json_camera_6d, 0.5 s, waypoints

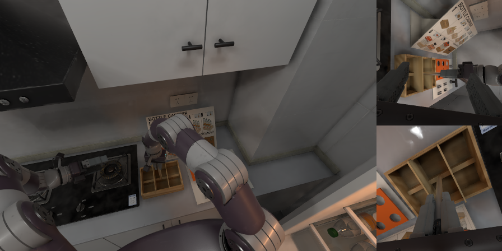R -154 210 867, 0 68 73, -100 -5 5, 12. L -389 171 754, 66 -15 74, 58 -52 -63, 94. Base. Head -16 47. Camera 1747, 0 -69 -73
{"right": {"position": [-0.154, 0.210, 0.867], "rotation": [-0.065, 0.728, -0.683, -0.998, -0.047, 0.046], "gripper": 0.012}, "left": {"position": [-0.389, 0.171, 0.754], "rotation": [-0.482, -0.838, 0.257, 0.577, -0.524, -0.626], "gripper": 0.094}, "base": [0.000, 0.000, 0.000], "head": [-0.271, 0.814]}

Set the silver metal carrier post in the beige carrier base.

{"right": {"position": [-0.153, 0.214, 0.869], "rotation": [-0.919, 0.291, -0.264, -0.393, -0.672, 0.627], "gripper": 0.008}, "left": {"position": [-0.390, 0.171, 0.754], "rotation": [-0.482, -0.838, 0.257, 0.577, -0.525, -0.626], "gripper": 0.094}, "base": [0.000, 0.000, 0.000], "head": [-0.271, 0.814]}
